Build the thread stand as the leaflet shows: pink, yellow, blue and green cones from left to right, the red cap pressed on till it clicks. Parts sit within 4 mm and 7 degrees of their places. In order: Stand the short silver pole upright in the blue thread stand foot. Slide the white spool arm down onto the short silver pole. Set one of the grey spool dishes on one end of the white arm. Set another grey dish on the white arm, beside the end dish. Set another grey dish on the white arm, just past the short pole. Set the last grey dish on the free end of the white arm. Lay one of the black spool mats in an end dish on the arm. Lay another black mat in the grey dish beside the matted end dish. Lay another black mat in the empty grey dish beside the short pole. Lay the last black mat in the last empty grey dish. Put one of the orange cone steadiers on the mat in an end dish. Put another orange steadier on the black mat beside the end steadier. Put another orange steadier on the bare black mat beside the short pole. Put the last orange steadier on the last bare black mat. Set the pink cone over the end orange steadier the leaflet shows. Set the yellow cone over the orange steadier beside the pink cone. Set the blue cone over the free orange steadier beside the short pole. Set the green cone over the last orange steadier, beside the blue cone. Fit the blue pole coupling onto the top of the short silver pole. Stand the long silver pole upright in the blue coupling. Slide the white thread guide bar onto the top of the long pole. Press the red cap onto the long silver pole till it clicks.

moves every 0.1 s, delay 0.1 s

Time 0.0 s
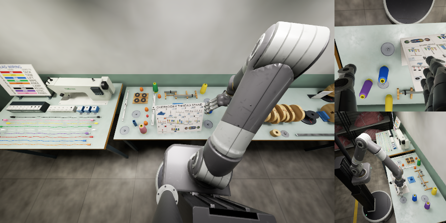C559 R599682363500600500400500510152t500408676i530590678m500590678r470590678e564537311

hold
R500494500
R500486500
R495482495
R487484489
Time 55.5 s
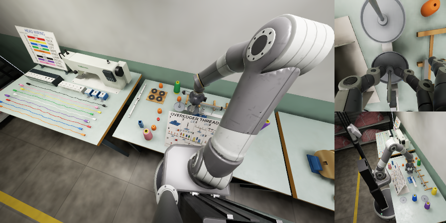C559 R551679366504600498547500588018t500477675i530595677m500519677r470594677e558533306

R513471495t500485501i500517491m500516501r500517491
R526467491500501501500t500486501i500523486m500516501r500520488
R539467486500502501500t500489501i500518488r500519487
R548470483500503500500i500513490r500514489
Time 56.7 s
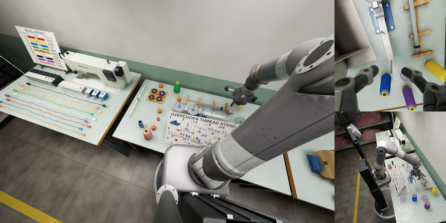C559 R612654347501600499558500581052t500461676i530624657m500537678r470624657e568526282

R559516495500504500500
R558523499500505499500
R554530503501504499500
R548537506501504499500
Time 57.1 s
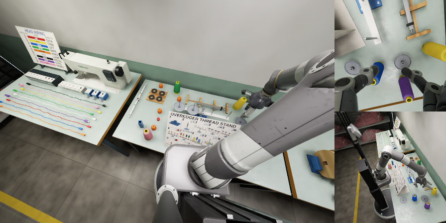C559 R638664346500600499563501577052t500461676i530624657m500537678r470624657e585535288

R540545509501504499500
R532551510501504500500e538536519
R521553509501503499500e533534517
R512550506501502499500
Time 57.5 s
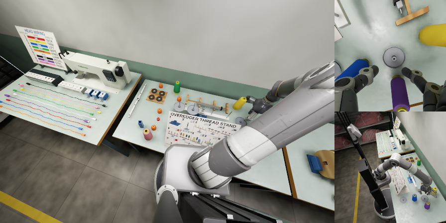C559 R652682348499600500567501574052t500461676i530624657m500537678r470624657e598546295

R505538505
R501526503
R499513502
hold
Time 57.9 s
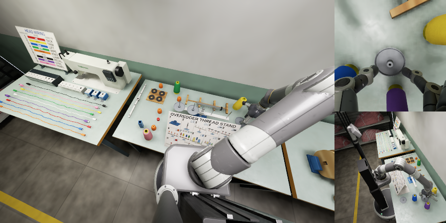C559 R654698350499600500568500573052t500461676i530624657m500537678r470624657e607558300

hold
hold
hold
hold
R500509500t500508500m500492500
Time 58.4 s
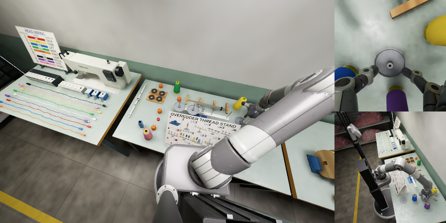C559 R654698350500600500568500573052t500461676i530624657m500537678r470624657e607557300

R500518500t500512500m500489500
R500519500t500512500m500489500
R499513500t500512500m500489500
R499506500t500511500m500489500
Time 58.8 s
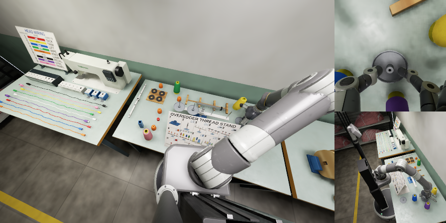C559 R654705350500600500568500573028t500473676i530624657m500525678r470624657e609562302

Rt500503499m500497499r500499501
Rt500507498i500495504m500490497r500495504
Rt500511496i500493506m500483493r500493506
Rt500514495i500492506m500479492r500492506
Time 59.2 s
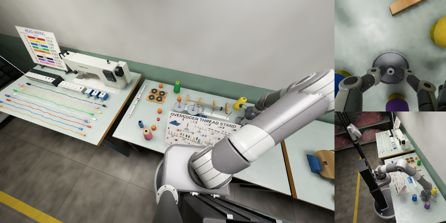C559 R654705350500600500568500573014t500480675i530621660m500518677r470621660e609562303

R500498500i500492506r500492506
R500490500t500513495i500492506m500480492r500492506
R500479499i500492505r500492505
R498466498i500492505r500492505
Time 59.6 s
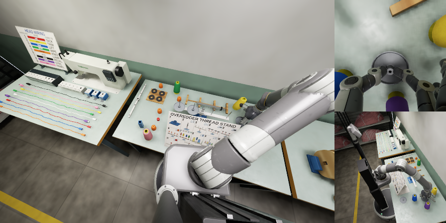C559 R654701350500600500568500573013t500480675i530611667m500517677r470611667e607559301

R496457497i500492505r500492505
R491450496500499500500i500492505r500492505
R486447494499498500500i500492505r500492504
R480446493499496500500i500492504r500492504
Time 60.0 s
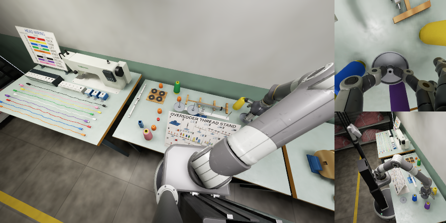C559 R650680348501600500567499574013t500480675i530601673m500517677r470601673e597546295

R475448494499495500500
R470452496499494500500
R464456499499494500500i500498501r500498501e465476481
R459461504499494500500e465479483
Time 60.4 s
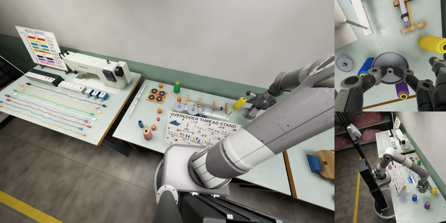C559 R637658346502600500561499580013t500481675i530596676m500517677r470596676e581532286

R455466508499494500500e466482487
R451473514499494500500
R448480518499494500500
R448489521499494500500
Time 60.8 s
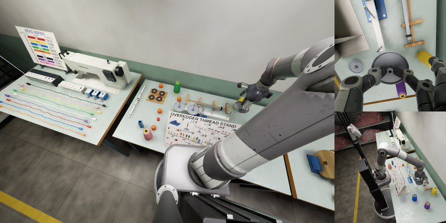C559 R616646352503600500553498585013t500481675i530595676m500517677r470595676e567526282

R450496521499494500500
R459506517
R469513512500498501500
R482518507
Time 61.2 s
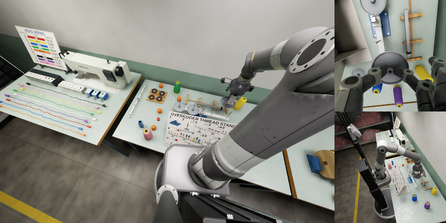C559 R599647359504600499548499588013t500481675i530595676m500517677r470595676e563525283

R493517503
R499510500
R500503500
hold
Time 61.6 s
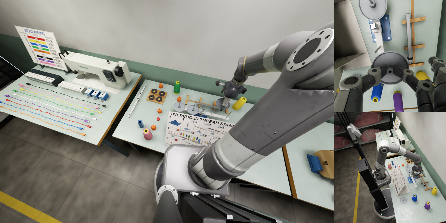C559 R596653360503600499548499588013t500481675i530595676m500517677r470595676e564526286

R500500500
R498500499
R487501495500500499500
R475502490
R470501489
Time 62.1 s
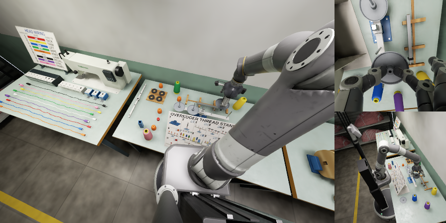C559 R592653359504600499547499588013t500481675i530595676m500517677r470595676e560525284

R474502490499500500500
R485505494
R495509498
R500513500
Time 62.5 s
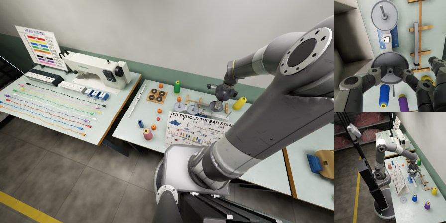C559 R583655355504600498548499588013t500481675i530595676m500517677r470595676e558524283

R501517500
R501522499
R502526499
R502529500e516509515
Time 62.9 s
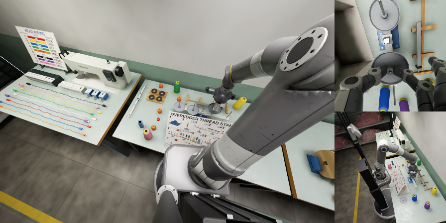C559 R583663355504600498548500588013t500481675i530595676m500517677r470595676e562526289

R501529500e516510516
R501526499
R501522500
R501516500
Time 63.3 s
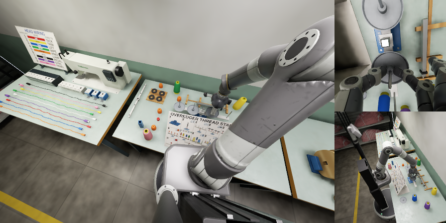C559 R584674355504600498548500588013t500481675i530595676m500517677r470595676e567530294

R500510500
hold
R500501500
hold
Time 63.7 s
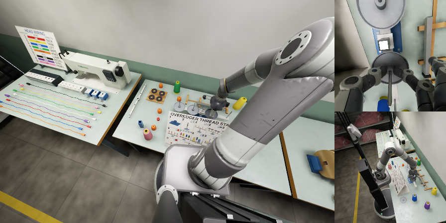C559 R584679355504600498548500588013t500481675i530595676m500517677r470595676e570532298

hold
R500499500
Rt500510496m500485494
Rt500503499m500495498
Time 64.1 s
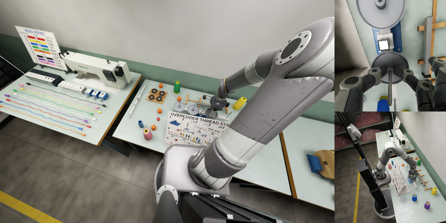C559 R584679355504600498548500588013t500481675i530595676m500517677r470595676e569532298

R500499500t500499500m500501500
R500498500t500498500m500502500
R500496500t500497500m500503500
R500488500t500496500m500503500
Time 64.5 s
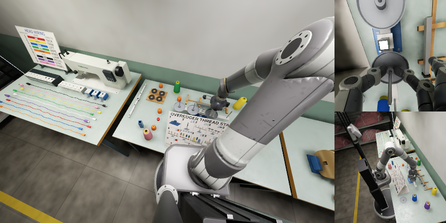C559 R584679355504600498548500588017t500479675i530595676m500519677r470595676e569531297

R499477500t500487500i500514492m500512500r500514492
R500464499t500484501i500517491m500516501r500517491
R502453497i500520488r500517490
R505446491500499500500i500516489r500515490
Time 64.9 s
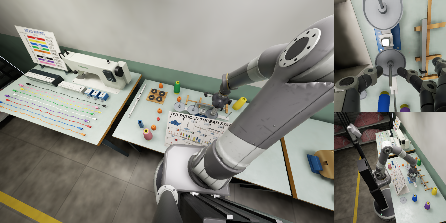C559 R584669355504600499547499588037t500469675i530606671m500529677r470606670e565528291

R509444485500497501500t500496500i500512490m500503500r500513490
R514446478500494502500i500508493m500502500
R520451471500492503500r500505496
R524459463500491504500
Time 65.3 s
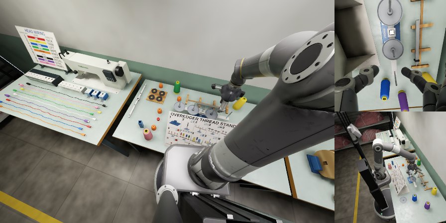C559 R589643347503600500541498591052t500461676i530623658m500537678r470623659e548520270

R527467457500490504500r500501499
R530480452500490504500
R532493449500490504500
R532508449500490504500r500502498
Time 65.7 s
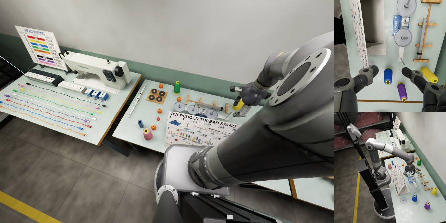C559 R601630328497600502527499596053t500461676i530624657m500537678r470623659e540520262

R530522451499490503500r500503497
R526534456499490503500
R523542461499490504500
R520548467499490503500
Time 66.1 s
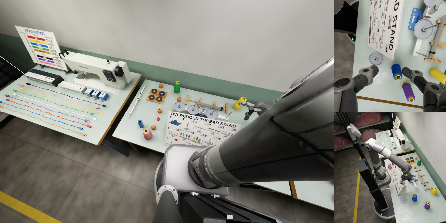C559 R611639310492600502514499599053t500461676i530624657m500537678r470622659e545520263

R518552472500490503500
R515554476500490503500
R513556478499490502500e552515512
R511558481499491502500
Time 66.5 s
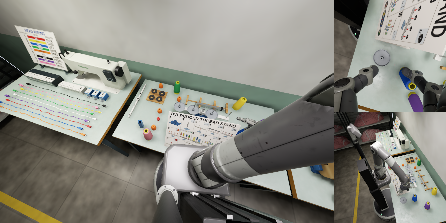C559 R619661297485599501498499600053t500461676i530624657m500537678r470622659e564523270

R508558484500493501500
R506555488500496500500
R503549491
R500537495
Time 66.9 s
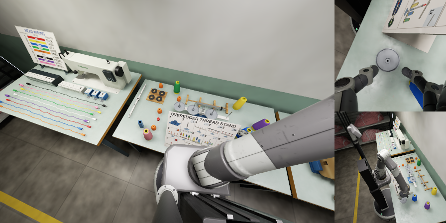C559 R623689289482598498488500599053t500461676i530624657m500537678r470622659e592536275

R499524498
R499512500
hold
hold
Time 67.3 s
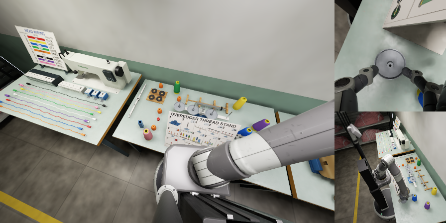C559 R622698288483598498488500599053t500461676i530624657m500537678r470622659e598539276

hold
R498509500t500508500m500492500r500502498
R496518500t500512500m500488500
R496518500t500512500m500488500
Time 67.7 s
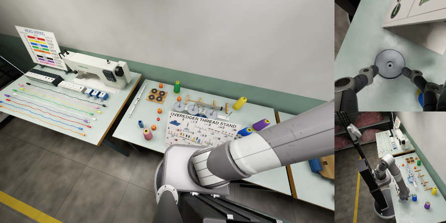C559 R622701288483598498488500599046t500464676i530624657m500534678r470622660e601542277

R497511500t500512500m500488500r500503497
R498505500t500512500m500489500
R499502500t500504499i500499501m500494498r500503497
Rt500508497i500494505m500487495r500499500
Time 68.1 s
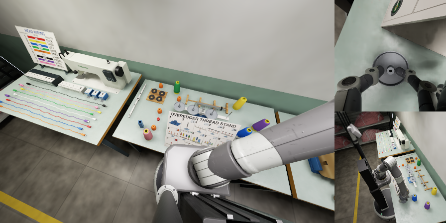C559 R621705288483599498488500599020t500477676i530624657m500520678r470621660e602543278

Rt500512495i500493506m500480491r500496503
Rt500513495i500492506m500480491r500494505
R500499499t500512496i500492506m500481492r500495504
R500490500i500492506r500496503
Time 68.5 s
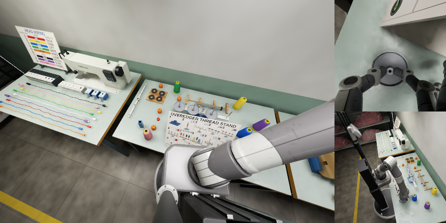C559 R621705288483599498488500599013t500480674i530618663m500517676r470613666e602544278

R500479500t500509497i500492505m500484494r500496502
R499465501t500505499i500492505m500492498r500497502
R499454502t500504499i500492505m500494498r500498501
R500446504500502500500t500505499i500492505m500493498r500495503
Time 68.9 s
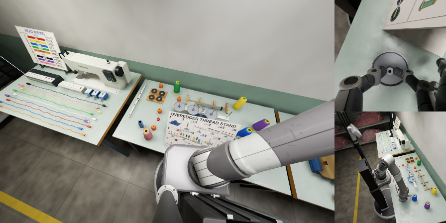C559 R621696288483599498488500599013t500480675i530607670m500517676r470608670e595538276

R500442506500504500500t500507498i500492504m500490497r500496502
R500441510500505500500t500509497m500488495r500496502
R501442515499507500500t500510496i500496502m500485494r500496502
R504445522499508501500t500511496i500497501m500483493r500496502
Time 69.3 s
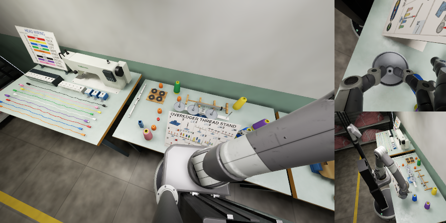C559 R621668292485599500494500600013t500480675i530598675m500517677r470603673e569524270

R506450529500507501500t500513495i500497501m500481492r500496502
R508461537500507500500m500482492r500496502
R506474544500507500500t500514495m500481492
R498488548500507500500r500497501
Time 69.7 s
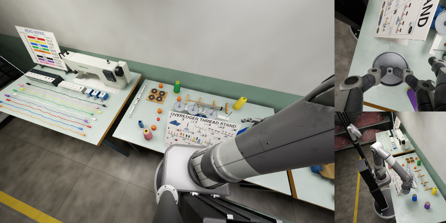C559 R624649305485599501505500600012t500480675i530594676m500516677r470599675e563523270

R489498546500506500500
R479503536500504500500
R473506524500503500500m500480492r500498501
R478510513
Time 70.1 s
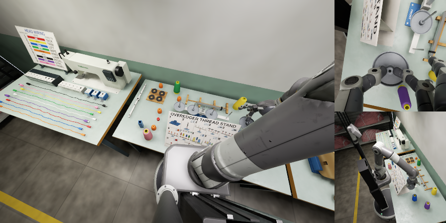C559 R617648323485599501513501599012t500480675i530594676m500516677r470596676e562523274

R488512505t500511496m500484494
R496508501t500510496m500486494
Rt500505498i500499501m500493498r500499500
hold
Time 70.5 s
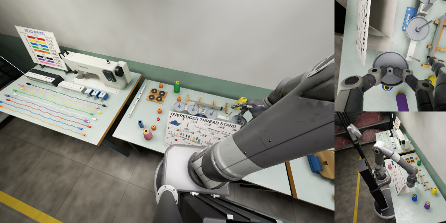C559 R613652325485599501514501599013t500480675i530594676m500516677r470594677e562523275

hold
R499501513
R497501526498500500500
R496502535497500500500
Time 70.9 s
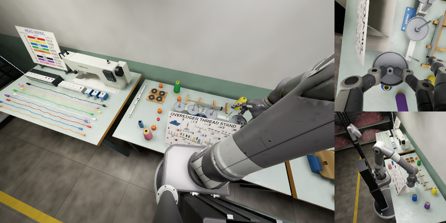C559 R613652328485599502514500599014t500480675i530594677m500517678r470593677e563523276

R496502538497500500500
R496501535498500500500t500506498i500501499m500490496r500501500
R496502528498500500500
R498505515m500491497
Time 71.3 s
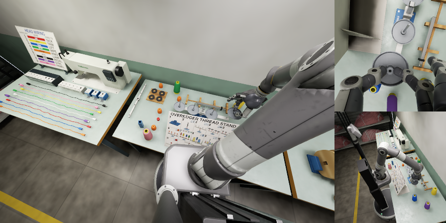C559 R611653343485599497514505599014t500480675i530594677m500517677r470594676e569527284

R500509504m500492497
R501512500
R500516500e510504503
R500522500
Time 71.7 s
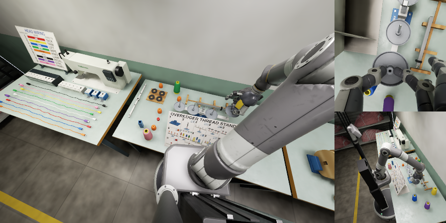C559 R611656347485599496514506599014t500480675i530594676m500517677r470595676e572529288

R501527499
R500529499
R500528500t500507497m500489496
R501525500t500509497m500487495
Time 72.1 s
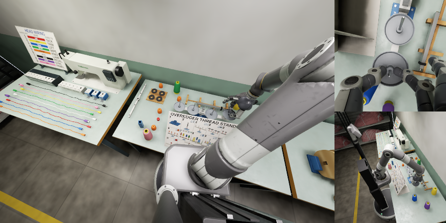C559 R611669347485599496514506599014t500480675i530594676m500517677r470595676e579534293

R500522499t500510496m500485494
R500517499t500512496m500483493
R500511500t500510496m500485494
Rt500508497m500488495r500499500
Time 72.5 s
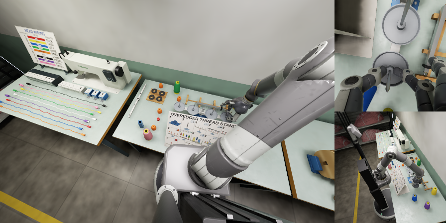C559 R611678347485599496514506599013t500481675i530594676m500517677r470595677e583537296

Rt500505498i500499501m500492497
hold
R500500500
Rr500501500
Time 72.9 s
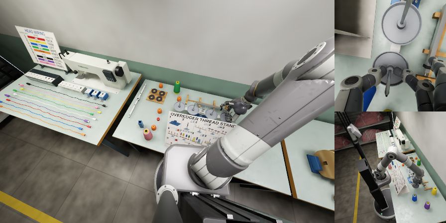C559 R611679347485599496514506599013t500480675i530594677m500517677r470594677e583537296

Rt500504499i500501500m500494498
R500499500t500501499i500501500m500498499r500499500
Rt500499500m500501500r500499500
R500498500t500498500i500499500m500502500
R501496500t500497500m500503500
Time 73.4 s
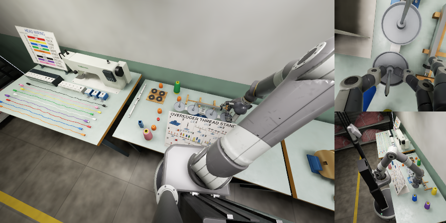C559 R611679347485599496514506599016t500479675i530595677m500518678r470593677e583537296

R501488499t500496500m500504500
R500478500t500488500i500515492m500512500r500514493
R491469503t500480500i500520488m500520500r500520489
R479465508t500474500i500521487m500526500
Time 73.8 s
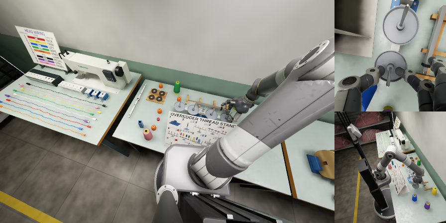C559 R611672347485599496514506599031t500471676i530601673m500526678r470601673e578533293

R464467515500498499500t500475500i500515489m500525500r500515489
R454472521500496499500t500482500i500510492r500512491
R448478524500494499500i500508494m500509500r500509493
R447483525500493499500i500504497r500505496
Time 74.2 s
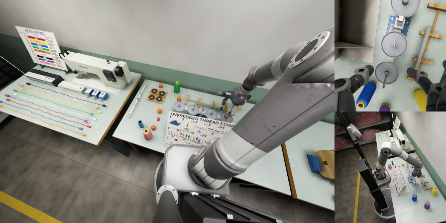C559 R594658354487599496510505599084t500446676i530620660m500553678r470620661e565527289

R447487527501493499500i500503498r500504497
R446490529501493499500
R446493530501493499500i500501499
R446496531501493499500
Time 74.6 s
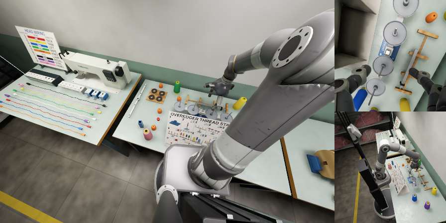C559 R571653367490599496499504600089t500443676i530625657m500555678r470625657e558527292

R448499532502493499500
R448501532502493499500
R448503533502493499500
R448505533502493499500
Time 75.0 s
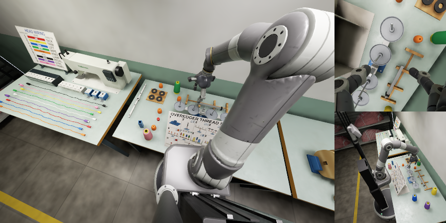C559 R547652381493600496489503599089t500443676i530624657m500555678r470625657e554530302

R449507533502493499500e492516531
R449509533502493499500
R450511534502493499500
R450514534502493499500
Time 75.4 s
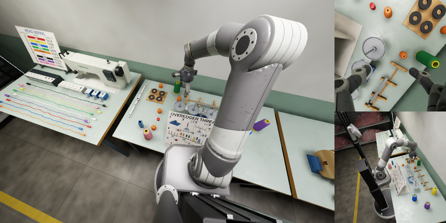C559 R525656396495600497478501598089t500443676i530624657m500555678r470625657e549538317

R451517533502493499500
R452519533503493500500
R453521532503493500500
R454523532503493499500
